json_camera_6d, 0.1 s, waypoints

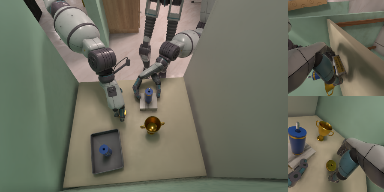R -116 61 718, -1 48 88, 24 85 -47, 61, tips 21 2 153, 21 113 155, 9 54 92. L 23 -5 787, 3 100 1, 100 -3 3, 81, tips 21 -7 153, 29 -111 155, 5 -106 154. Base. Camera 723, 2 -47 -88
{"right": {"position": [-0.116, 0.061, 0.718], "rotation": [0.972, -0.200, 0.125, 0.236, 0.853, -0.465], "gripper": 0.061, "thumb": [0.021, 0.002, 0.153], "index": [0.021, 0.113, 0.155], "middle": [0.009, 0.054, 0.092]}, "left": {"position": [0.023, -0.005, 0.787], "rotation": [-0.027, -0.011, 1.000, 0.999, -0.035, 0.026], "gripper": 0.081, "thumb": [0.021, -0.007, 0.153], "index": [0.029, -0.111, 0.155], "middle": [0.005, -0.106, 0.154]}, "base": [0.000, 0.000, 0.000]}

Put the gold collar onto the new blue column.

{"right": {"position": [-0.116, 0.061, 0.719], "rotation": [0.971, -0.198, 0.131, 0.237, 0.853, -0.464], "gripper": 0.061, "thumb": [0.021, 0.003, 0.153], "index": [0.021, 0.114, 0.155], "middle": [0.009, 0.054, 0.093]}, "left": {"position": [0.023, -0.003, 0.791], "rotation": [-0.031, -0.017, 0.999, 0.999, -0.039, 0.030], "gripper": 0.066, "thumb": [0.028, -0.039, 0.150], "index": [0.029, -0.089, 0.154], "middle": [0.006, -0.097, 0.153]}, "base": [0.000, 0.000, 0.000]}
